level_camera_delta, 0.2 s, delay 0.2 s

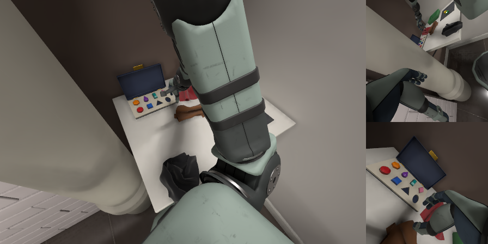R -36 449 463, -1 100 0, -37 0 93, 42, tips 12 12 105, 20 66 105, 5 67 105, -8 34 55. L -384 388 -156, 0 100 1, -16 1 -99, 81, tips 13 10 103, 18 -89 104, 3 -90 105, -11 -90 102. Base. Head -46 54. Camera 552, 0 81 58, 100 0 0

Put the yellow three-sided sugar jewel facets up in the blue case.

R578502487499511500499t500500499i500500500m500500500r500500500 B500500500
